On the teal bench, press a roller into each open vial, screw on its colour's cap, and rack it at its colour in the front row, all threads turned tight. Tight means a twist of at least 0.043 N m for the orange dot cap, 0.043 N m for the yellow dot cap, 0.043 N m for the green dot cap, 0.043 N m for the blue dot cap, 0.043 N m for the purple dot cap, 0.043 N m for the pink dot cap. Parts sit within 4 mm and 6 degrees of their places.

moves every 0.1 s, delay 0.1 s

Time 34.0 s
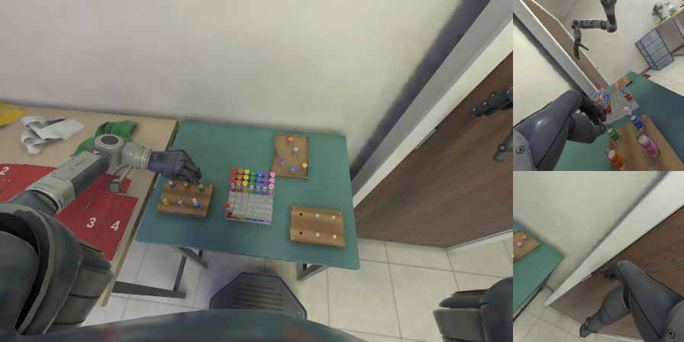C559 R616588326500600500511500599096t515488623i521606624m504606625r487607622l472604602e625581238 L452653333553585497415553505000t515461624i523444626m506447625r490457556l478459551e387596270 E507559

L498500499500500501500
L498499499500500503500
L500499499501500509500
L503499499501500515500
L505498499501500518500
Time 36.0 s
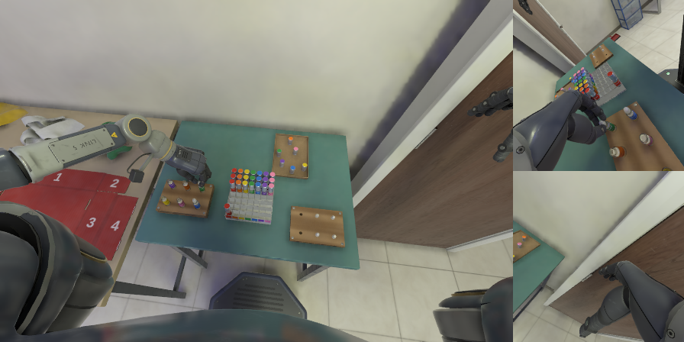C559 R616588326500600500511500599096t515488623i521606624m504606625r487607622l472604602e625581238 L454654332500600500400500506003t515462624i524442626m506446624r490457556l478459551e383573283 E507559

Lt500508500i500493500m500490501r500500503l500501502
Li499493499m501489501r500501504l500502505
Lm501490501r500502507l500501504
L500499499i500498500m501496501r500501504
Li501501500m500501500r500499503l501500502
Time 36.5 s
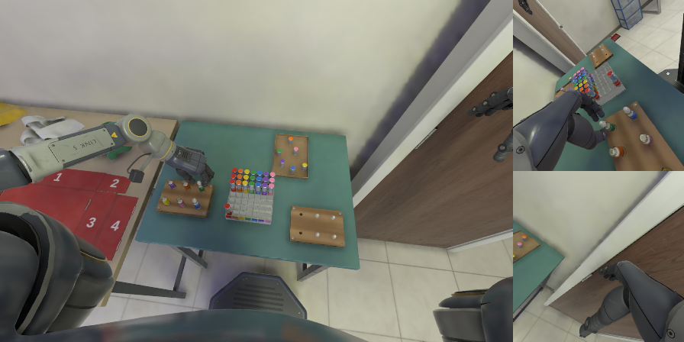C559 R616588326500600500511500599096t515488623i521606624m504606625r487607622l472604602e625581238 L454654332500600500400500506022t515470624i523434625m506434625r490459560l478460555e383573283 E507559

Li501502500m500503500r500500502
L499498499i500502500l500500502
L499495499r500500502l500500502
L500492499m500501500r500500502
L502491499
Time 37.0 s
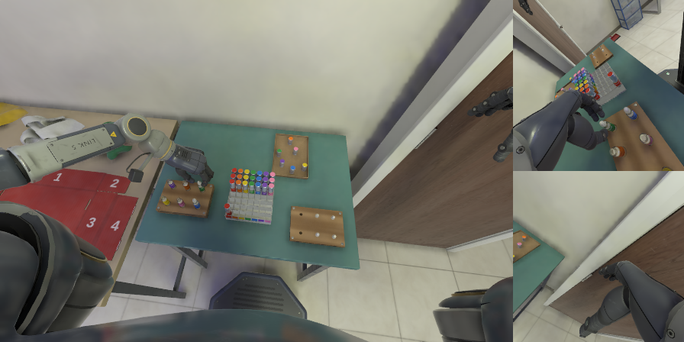C559 R616588326500600500511500599096t515488623i521606624m504606625r487607622l472604602e625581238 L454653332500600500400500506021t515471624i524435625m506435625r490459564l478460558e383572283 E507559

L504491498r500501501
L509494498l500501501
L512498498
L509501498
L504503499l501500500
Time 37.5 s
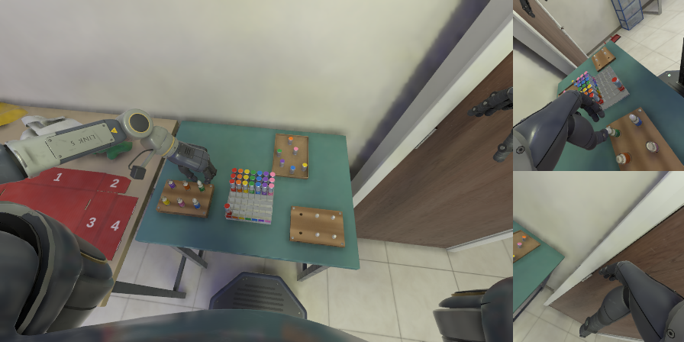C559 R616588326500600500511500599096t515488623i521606624m504606625r487607622l472604602e625581238 L458650332500600500400500506021t515471624i524435625m506436625r490460566l478461560e383570285 E507559

L501506499
L500508499
L499509499
L499513498
L499514499t501500501
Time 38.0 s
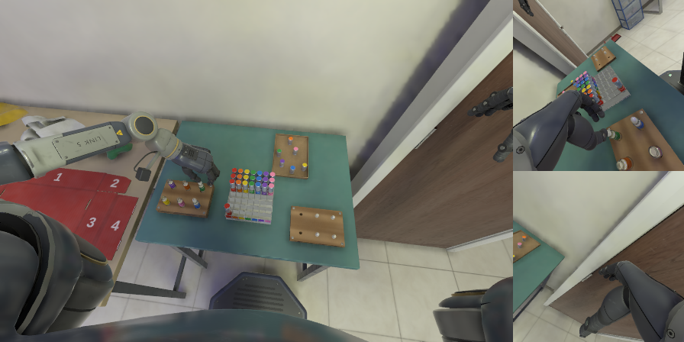C559 R616588326500600500511500599096t515488623i521606624m504606625r487607622l472604602e625581238 L459652333500600500400500506020t514471624i524435625m506436625r490460566l479461560e384571286 E507559

L499515499
Lt502500501
hold
Lt503500501
Lt503500502
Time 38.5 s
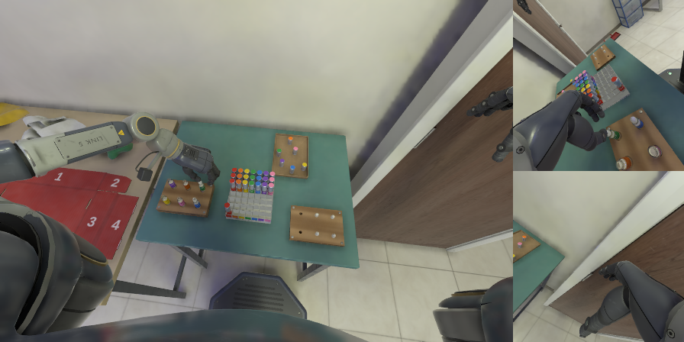C559 R616588327500600500511500599096t515488623i521606624m504606625r487607622l472604602e625582239 L459652333498600501400498506020t514471623i524435625m506436625r490460566l479461560e384571288 E507559

L499513499
L499506499
L500498498
L507486495499502498500t503501501
L516475491500505498500i500501500
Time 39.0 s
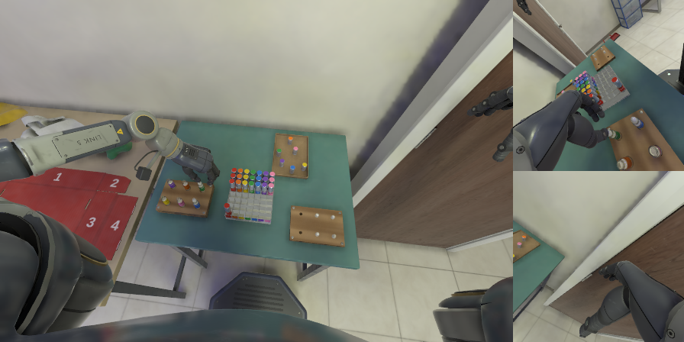C559 R616588326500600500511500599096t515488623i521606624m504606625r487607622l472604602e625581238 L459651333498600500400498506020t516470625i524435625m506436625r490460566l479461560e384570287 E507559

L530479485500508499500t499500499
L543490480500511499500e517500526
L549498479500513500500e523504532
L550500479500513500500t499500500e528504534
L549500479500513500500
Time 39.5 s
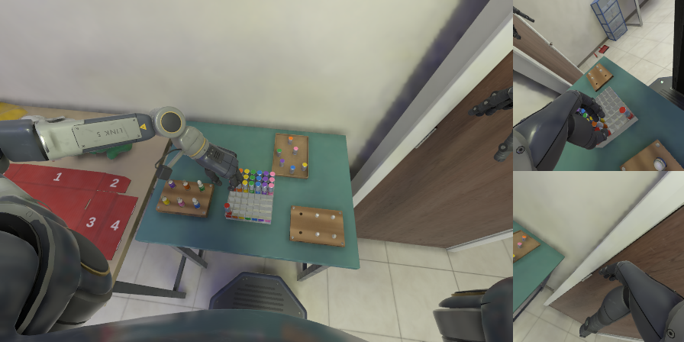C559 R616588326500600500511500599096t515488623i521606624m504606625r487607622l472604602e625581238 L480644324499600500403499525020t516471624i524436625m506436625r490460566l479461560e390567297 E507559

L548500478500513499500
L548500478500513499500
L548499478500513499500
L548499479500513500500
L548500479500513500500
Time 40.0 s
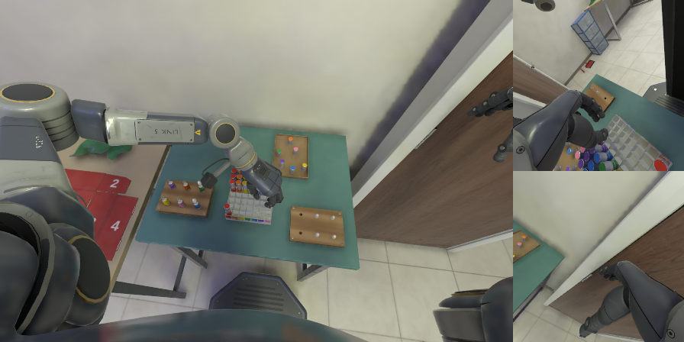C559 R616588326500600500511500599096t515488623i521606624m504606625r487607622l472604602e625581237 L507644313500600500412500548020t515471625i524436625m506436625r490460566l479461560e411569315 E507559

L548501479500513499500
L548503479500512499500
L546510479500512499500e555515508
L543520480501512499500e552523501
L539529482501511499500e549525496
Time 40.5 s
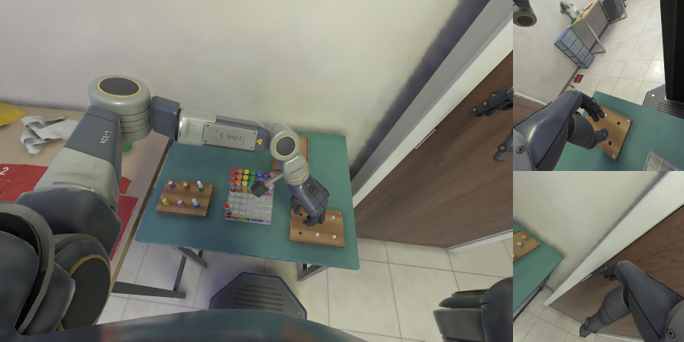C559 R616588326500600500511500599096t515488623i521606624m504606625r487607622l472604602e625581237 L533647302499600500426500568020t515471625i524436625m506436625r490460566l479461560e440573324 E507559

L533533485500509500500e545523492
L520528490500505500500e529520491
L508520495500502499500e513515493
L501511498
hold
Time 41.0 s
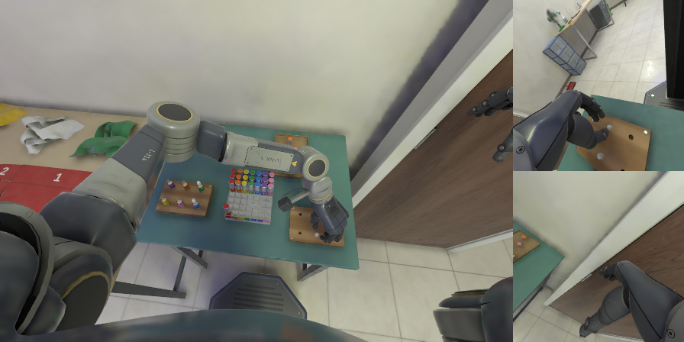C559 R616588326500600500511500599096t515488623i521606624m504606625r487607622l472604602e625581238 L545662297499600500435500576020t515471625i524436625m506436625r490460566l479461560e458584321 E507559

hold
hold
L499506500
L499512500
L499514499
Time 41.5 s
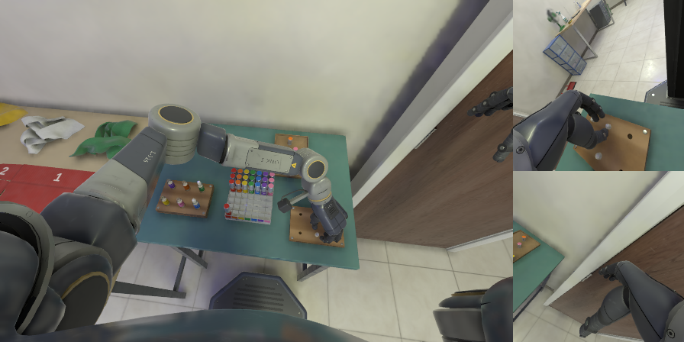C559 R616588326500600500511500599096t515488623i521606624m504606625r487607622l472604602e625581238 L546663297500600500434500575020t515471625i524436625m506436625r490460566l479461560e459585320 E507559

L499512499
L499509499
L499505499t500495500i500504500m500504500
L499502499t500494500m500505500
Lt500494500i500505500m500505500
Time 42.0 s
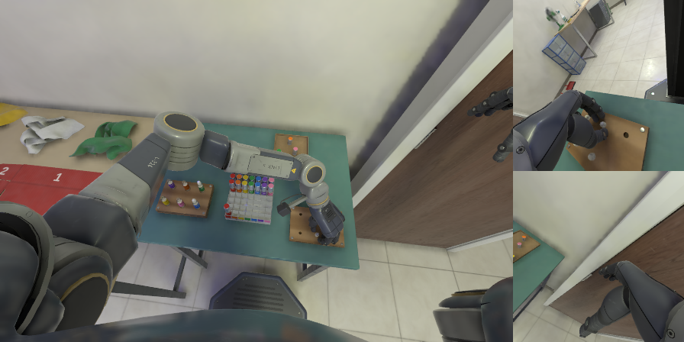C559 R616588326500600500511500599096t515488623i521606624m504606625r487607622l472604602e625581237 L546669297500600500434500575016t515468625i524438625m506438625r490460566l479461560e460589319 E507559

Lt500494500i500505500m500505500
Lt500494500i500505500m500505500
Lt500494499i500505500m500505500
Lt500498499i500502500m500505500
L499499499t500495498m500501499
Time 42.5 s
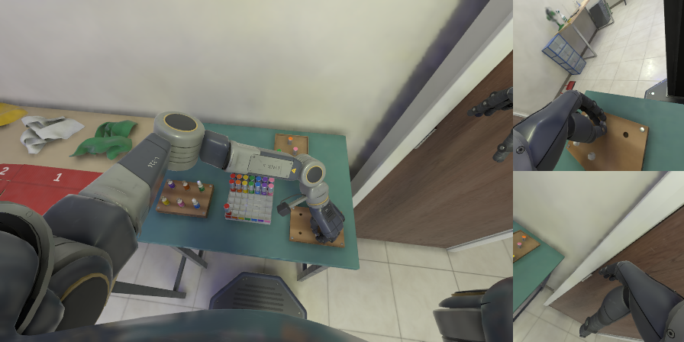C559 R616588326500600500511500599096t515488623i521606624m504606625r487607622l472604602e625581238 L546669297500600500434500575004t515463625i524444626m506444626r490460566l479461560e460589319 E507559

L498492499t500490497i499503498m500502498r500500499l500500499
L495483500501500499500t501485496i499505498m500504497r500500497l500500497
L484473502501497497500i499507497m499506497
L471466505500493496500t501487496r500500497l501500497
L462464507500490495500r500500497l501499497
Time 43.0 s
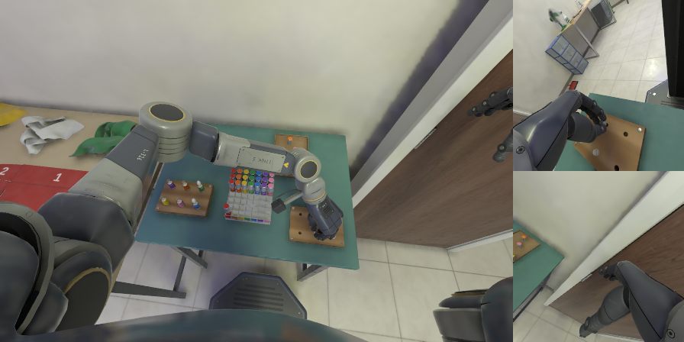C559 R616588326499600500511500599096t515488623i521606624m504606625r487607622l472604602e624581238 L543662297502600501433501574002t515461625i524444626m507444625r490460564l479461557e454585321 E507559

L457466508500489494500i497508497r500500497
L454469508500488494500
L453473508499488493500t502489496r500500497l500500498
L451482508499488493500
L448492509499487493500m500503499r500499497l500500498e432506460
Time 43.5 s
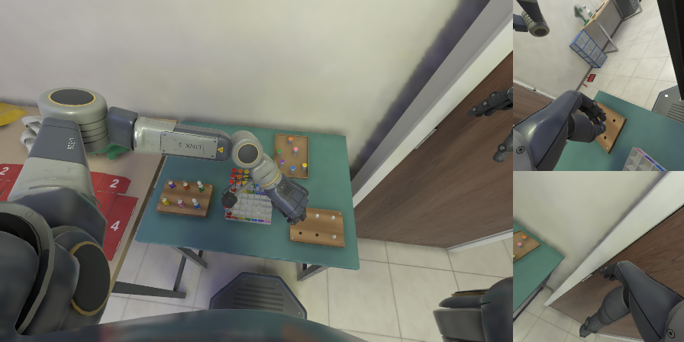C559 R616588326500600500511500599096t515488623i521606624m504606625r487607622l472604602e625581237 L518644302514599502418511557000t515460624i524444625m506447624r491460559l479460553e421574319 E507559

L446498510498486492500
L446500510497487492500
L446500510497487493500r499499499l500499499
L446500511497487492500
L446501511497487492500e472514430
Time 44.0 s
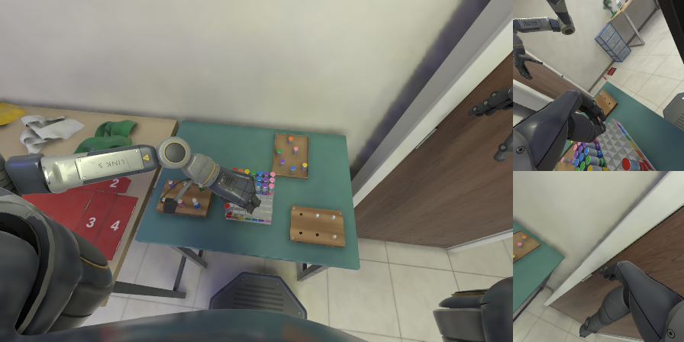C559 R616588326500600500511500599096t515488623i521606624m504606625r487607622l472604602e626581238 L490642308528596504410525534000t515460624i524444625m506447624r490459557l479459551e389579290 E507559

L446501511497487493500i498509497r500499499l500499499e482512435
L446501510496487493500
L446501511495487492500
L446501511495487492500
L447502511495488492500
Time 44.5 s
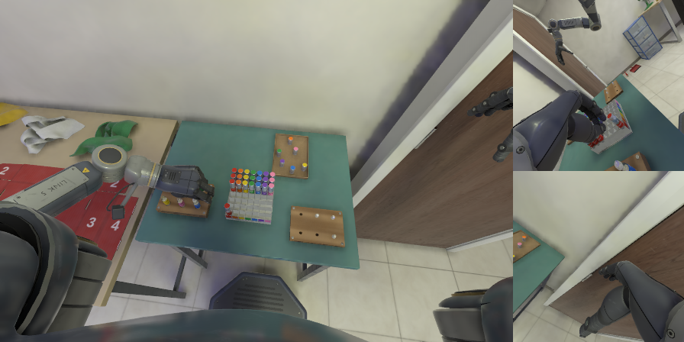C559 R616588326500600500511500599096t515488623i521606624m504606625r487607622l472604602e625581238 L465643313541591506409540512000t515460624i524443626m506447625r490458556l478458550e379585256 E507559

L449508510495488492500
L453514509495489493500e506513487
L466517506496493495500
L482515503497496497500
L493509501
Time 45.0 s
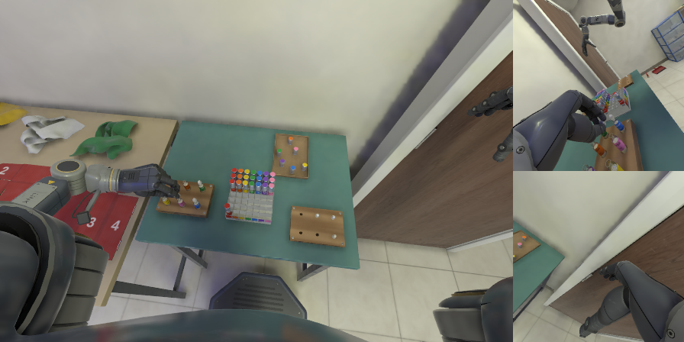C559 R616588326500600500511500599096t515488623i521606624m504606625r487607622l472604602e626581238 L439648319552585508416553489000t515460624i524444626m506447625r490458556l478458550e382590245 E507559

hold
hold
hold
L500504499
L499508499t503489496i498510496m501502499r500499500
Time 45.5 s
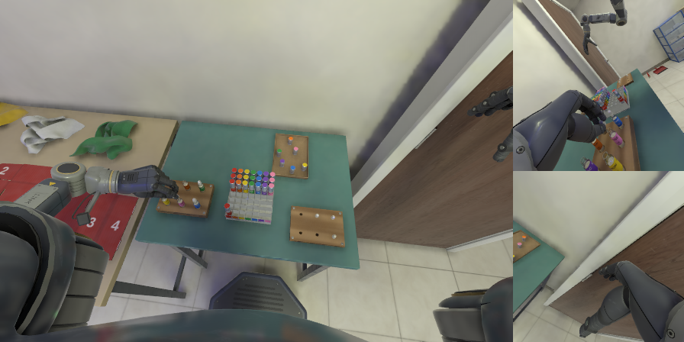C559 R616588326500600500511500599096t515488623i521606624m504606625r487607622l472604602e625581238 L438650319553585507416553488000t515460624i524444626m506447625r490458556l478458550e382591246 E507559

L499508499
L499505499
L499503499i498508497
L498501498
L498500498500500501500
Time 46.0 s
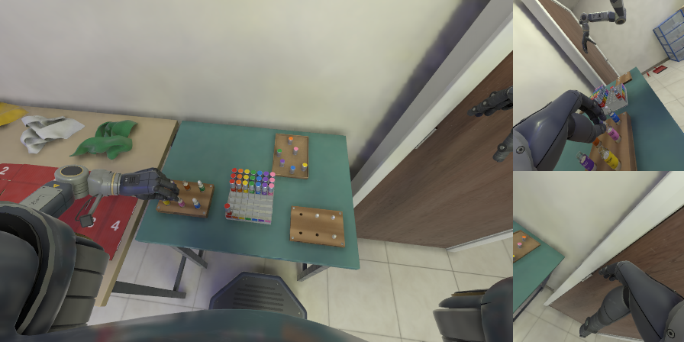C559 R616588326500600500511500599096t515488623i521606624m504606625r487607622l472604602e626581238 L437653319552585507416553488000t515460624i524444626m506447624r490457556l478458550e383593247 E507559

L498500499500500503500
L501499499499500509500
L504499500498500516500
L505498500498500518500
L506498500498500518500
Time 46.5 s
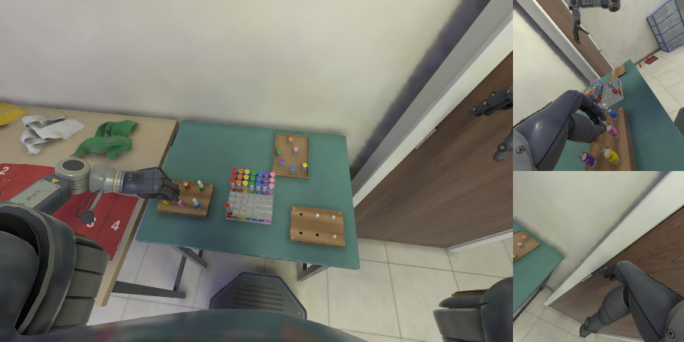C559 R616588326500600500511500599096t515488623i521606624m504606625r487607622l472604602e626581238 L437654319537593505408538487000t516460624i524443626m506447624r490457556l478458550e380587247 E507559

L506499499498500517500
L507499500498500517500
L507500500498500517500
L507501500498500516500
L504500500499500510500
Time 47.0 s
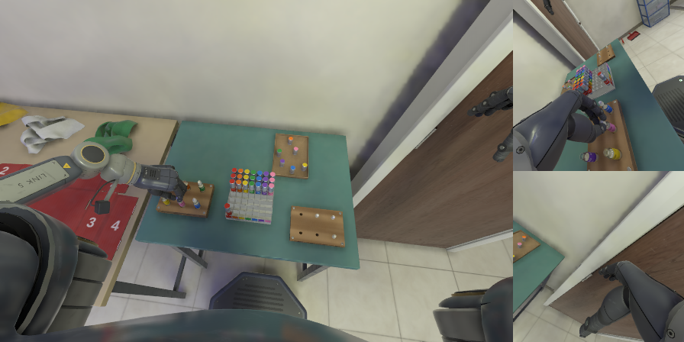C559 R616588326500600500511500599096t515488623i521606624m504606625r487607622l472604602e626581238 L440654319506600501401506486000t516460624i524443626m506447624r490457556l478458550e376571258 E507559

L501500499i498510497m500501500
hold
R499499498
Lt502491498i497508497
Lt501497499i499503499m500501500
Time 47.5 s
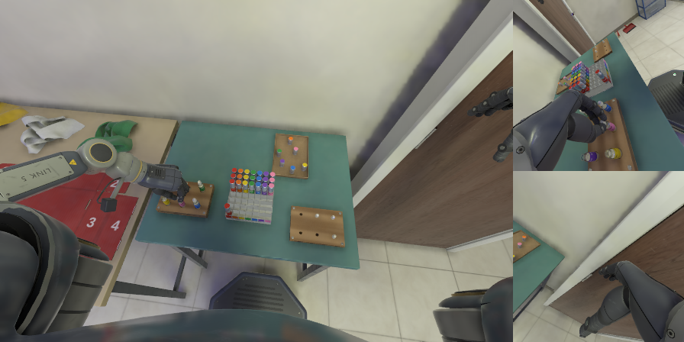C559 R616588326500600500511500599096t515488623i521606624m504606625r487607622l472604602e625581238 L440654319500600500401500486000t515460624i525444626m506447625r490457556l478458550e376566263 E507559

Lt500501500i500499500m500499500
Lt500502500i500498500m500497500
L499500499t500503500i500497500m500496500
Lt500504500i500496500m500495501
Lt500508500i500492500m500489501r500500503l500501501
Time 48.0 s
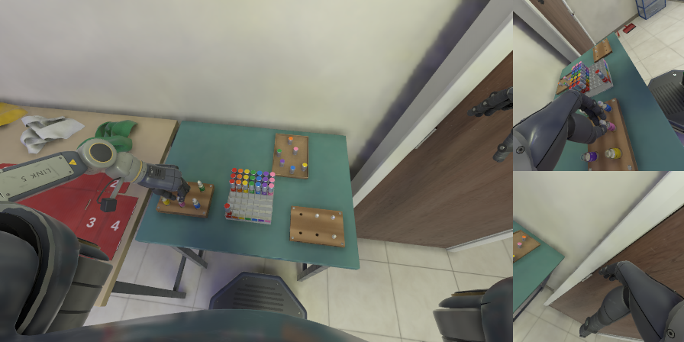C559 R616588326500600500511500599096t515488623i521606624m504606625r487607622l472604602e625581238 L440654319500600500401500486005t515463625i525441626m506445624r490457556l478458550e376566263 E507559

L500500499i500492499m500489501r500501504l500502505
Li499494499m500489501r500504505l500502504
Li499499499m500496500r500502505l501501506
Li499502500m500501500r500500504
L500499499m500503500r500499503l501500504
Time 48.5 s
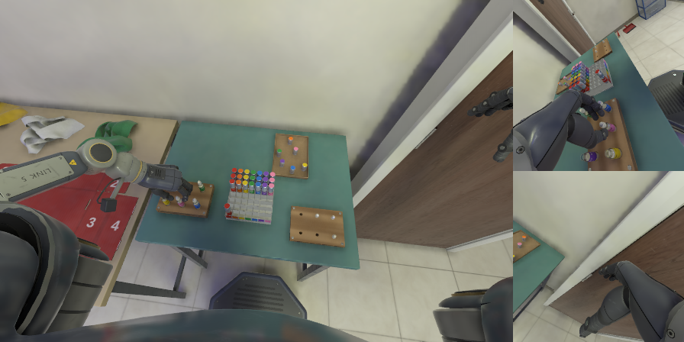C559 R616588326500600500511500599096t515488623i521606624m504606625r487607622l472604602e625581238 L440654319500600500401500486023t515470625i524433625m506432626r490460562l478461555e376566263 E507559

L500498499i500502500m500503500r500500502l500500502
L500495499
L500493499i500501500r500501501
L501491499l500500501
L504491499r500500501
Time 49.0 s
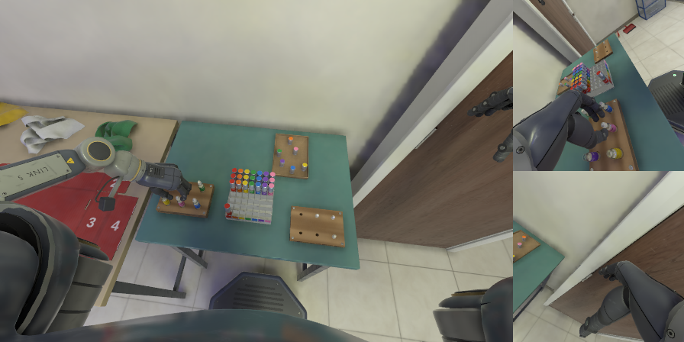C559 R616588326500600500511500599096t515488623i521606624m504606625r487607622l472604602e625581238 L440652319500600500401500486020t515471625i524436625m506436625r490460565l479461559e376565262 E507559

L508494500e501499505
L511498501e501501507
L509501501e502503508
L505503500
L502506499
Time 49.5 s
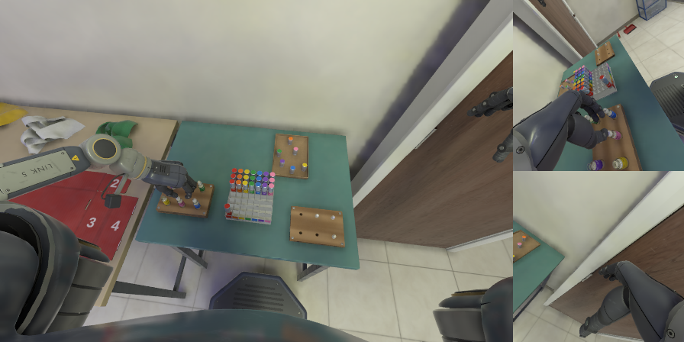C559 R616588326500600500511500599096t515488623i521606624m504606625r487607622l472604602e625582238 L444650320500600500401500486020t515471625i524436625m506436625r490460566l478461560e376565265 E507559

L500508498
L499509498
L499513499
L499514499t501503500
L498515499t501503501
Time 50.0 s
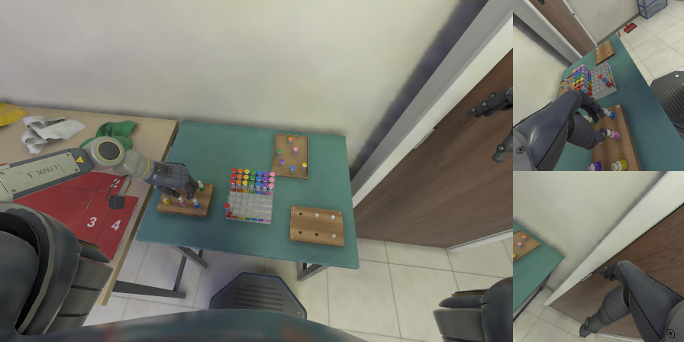C559 R616589327500600500511500599096t515488623i521606624m504606625r487607622l472604602e625582239 L445652321499600501401499486018t514469624i524436625m506436625r490460566l478461560e376566267 E507559

L498515500
Lt502504502
hold
Lt503505503
hold
L498507499t503506503
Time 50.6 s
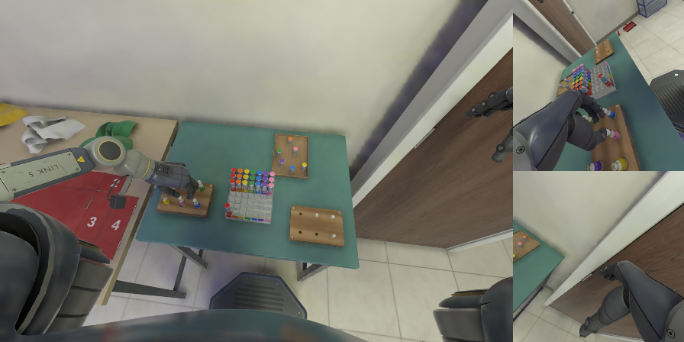C559 R616589327500600500511500599096t515488623i521606624m504606625r487607622l472604602e625582239 L445652321498600501401498486018t514469623i524436625m506436625r490460566l478461560e376565268 E507559

L499499499t503506503
L506488499499502498500t503505502
L516476498500504498500t502502501
L531479495500507499500t499498499
L544489494500511500500t498496498e511496537
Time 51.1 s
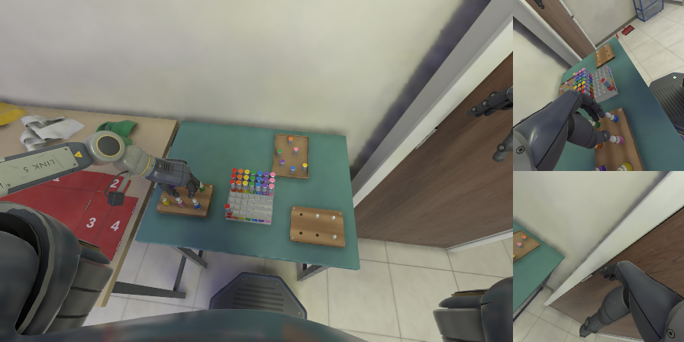C559 R616588326500600499511501599096t515488623i521606624m504606625r487607622l472604602e626581237 L448647319499600500401499489024t517475626i524436625m506436625r490460566l478461560e377561268 E507559

L551497494500513500500e517502546
L552499495500513500500t499498499e522504548
L552500495500513499500
L552500495500513499500
L552500494501512499500
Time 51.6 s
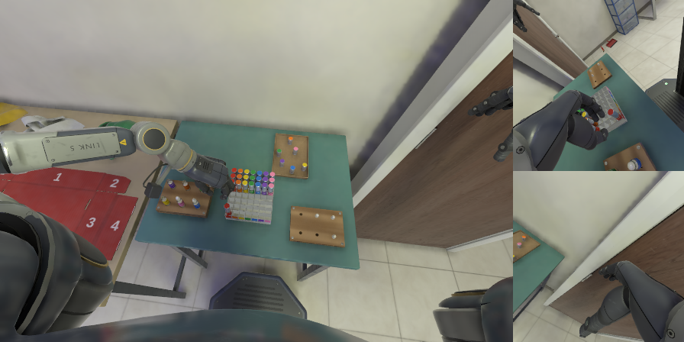C559 R616588326500600500511500599096t515488623i521606624m504606625r487607622l472604602e625581238 L472644318499600500400499510020t515471624i524436625m506436625r490460566l478461560e386561292 E507559

L551499494501512500500
L551499494500513500500
L552500495500513499500e547512533
L551500495500513499500e549513528
L551500494500513500500e551512524
